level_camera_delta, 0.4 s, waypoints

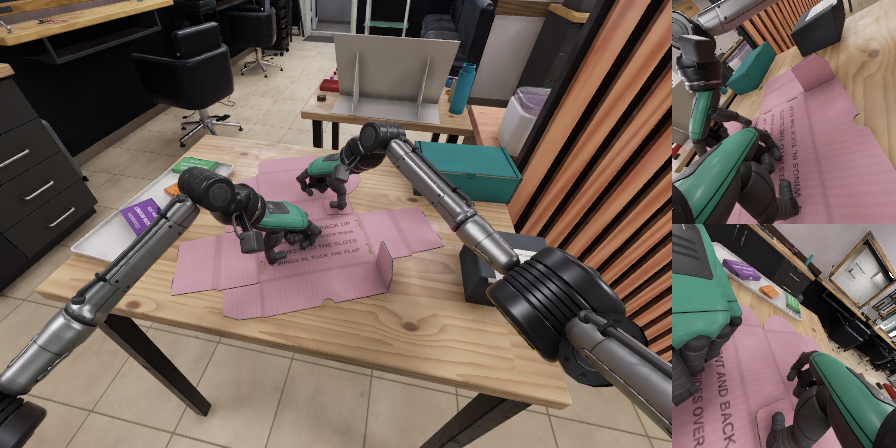R -26 425 513, -7 100 5, -84 -8 53, 30, tips 17 15 107, 16 77 108, 7 44 74, -10 40 66, -22 39 60. L -73 438 369, 1 100 2, -83 2 -55, 16, tips 16 -25 103, 17 -68 105, 6 -44 73, -10 -41 65, -21 -40 58. Base. Head -6 34. Camera 433, 1 69 72, 100 -2 0

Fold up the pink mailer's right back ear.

R509484503500500500499t500500500i500500500m500500500r500500500l500500500 L499515499498500500504t500503503i499497502m500500500r500500499l500500500 B500500500
